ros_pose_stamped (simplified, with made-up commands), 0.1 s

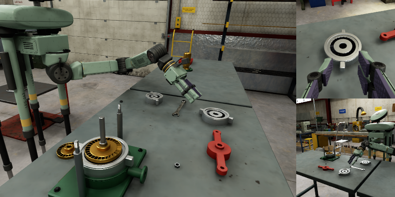R 913 -27 84, 76 -27 -59, -33 -94 0, 43. Base. Camera 925 -781 359, -25 89 -38, 96 29 4
pose: {position: {x: 0.9135, y: -0.0269, z: 0.0842}, orientation: {x: 0.878, y: -0.150, z: 0.448, w: 0.078}}
gripper: {position: 0.0426}
base: {forward: 0.0000, left: 0.0000, turn_left: 0.000}

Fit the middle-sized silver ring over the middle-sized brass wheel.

pose: {position: {x: 0.9176, y: -0.0231, z: 0.0792}, orientation: {x: 0.878, y: -0.150, z: 0.448, w: 0.078}}
base: {forward: 0.0000, left: -0.0002, turn_left: 0.000}
